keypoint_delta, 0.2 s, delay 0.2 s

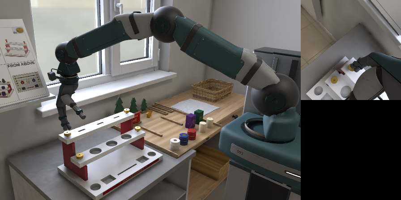R -253 401 837, 48 80 -36, -64 60 48, 96, tips 15 -12 123, 24 106 124, 6 107 125. Base. Camera 1439, 1 35 94, 100 -3 0

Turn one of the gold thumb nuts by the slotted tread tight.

R494502476541500700509499542t500500500i500500501m500500500 B500500500
